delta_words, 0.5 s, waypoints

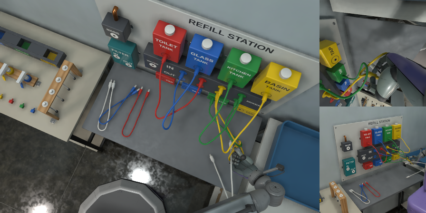R 295 1096 114, -57 -2 82, 1 100 3, 0, tips 15 37 105, 19 58 104, 7 33 70, -7 29 65, -17 31 57. Base. Camera 2017, -1 97 25, 100 1 0

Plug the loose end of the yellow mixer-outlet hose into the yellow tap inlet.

R right 10 down 40 away 40 tipnear 9 ccw 11 tipright 10t506527477i506475478m500500500r500499500l501500501 B500500500
